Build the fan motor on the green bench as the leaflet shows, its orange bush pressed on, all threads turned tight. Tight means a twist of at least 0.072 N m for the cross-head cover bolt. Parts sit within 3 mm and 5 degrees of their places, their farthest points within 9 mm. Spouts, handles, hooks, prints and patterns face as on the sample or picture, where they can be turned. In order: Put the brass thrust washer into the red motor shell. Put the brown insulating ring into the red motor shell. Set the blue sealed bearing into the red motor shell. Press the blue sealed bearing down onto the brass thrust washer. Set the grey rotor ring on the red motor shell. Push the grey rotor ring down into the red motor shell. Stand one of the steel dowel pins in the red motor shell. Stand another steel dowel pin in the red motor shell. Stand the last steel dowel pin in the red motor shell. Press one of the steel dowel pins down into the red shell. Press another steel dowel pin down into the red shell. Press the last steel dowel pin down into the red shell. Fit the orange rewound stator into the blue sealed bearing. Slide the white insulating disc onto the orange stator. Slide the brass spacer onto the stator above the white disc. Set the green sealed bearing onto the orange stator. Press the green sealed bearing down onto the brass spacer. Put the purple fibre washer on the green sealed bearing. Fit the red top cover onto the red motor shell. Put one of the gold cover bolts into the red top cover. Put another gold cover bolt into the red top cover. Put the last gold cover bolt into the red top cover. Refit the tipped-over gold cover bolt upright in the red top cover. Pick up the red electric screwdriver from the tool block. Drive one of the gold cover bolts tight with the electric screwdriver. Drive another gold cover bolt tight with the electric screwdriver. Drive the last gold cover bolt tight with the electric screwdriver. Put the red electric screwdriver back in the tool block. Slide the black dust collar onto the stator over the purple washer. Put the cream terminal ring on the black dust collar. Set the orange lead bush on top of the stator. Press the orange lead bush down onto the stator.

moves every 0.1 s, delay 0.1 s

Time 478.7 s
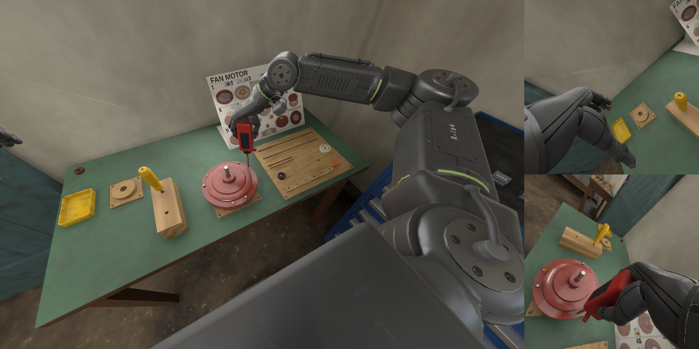C553 R486587349500600500400500504036t513517604i517566605m503565605r489565602l477562592e578546324 L387555297500600500545500411081t513510603i518411604m503410605r489410602l476412586e379517203

R500504499
hold
hold
hold
hold
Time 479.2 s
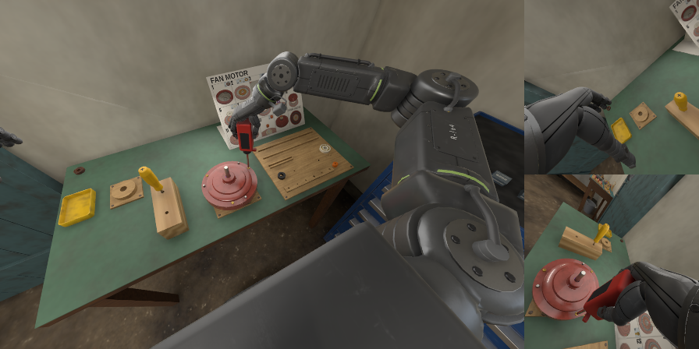C553 R486587349500600500400500505036t513517604i517566605m503565605r489565602l477562592e578546324 L387555297500600500545500411081t513510603i518411604m503410605r489410602l476412586e379517203

hold
hold
hold
hold
hold
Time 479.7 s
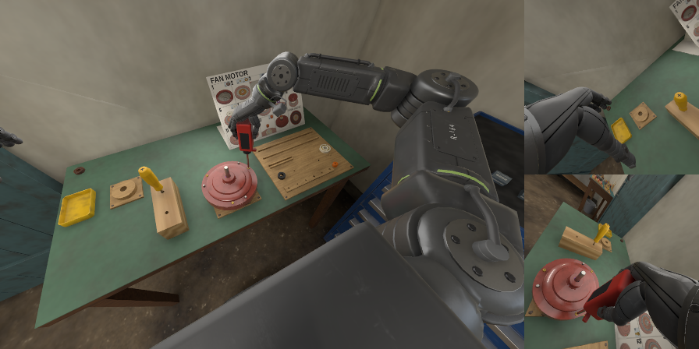C553 R486587349500600500400500505036t513517604i517566605m503565605r489565602l477562592e578546324 L387555297500600500545500411081t513510603i518411604m503410605r489410602l476412586e379517203

hold
hold
R501504500
hold
hold
